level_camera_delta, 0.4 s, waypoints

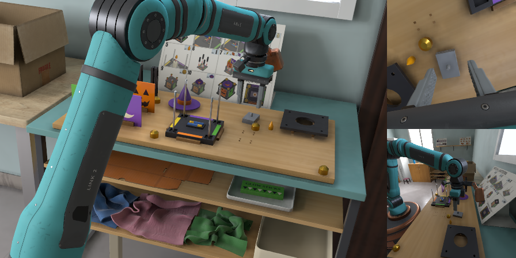R 206 522 1279, 0 100 0, -90 0 43, 52. Camera 607, 3 44 90, 100 -7 0

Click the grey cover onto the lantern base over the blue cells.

R514513506500501499500
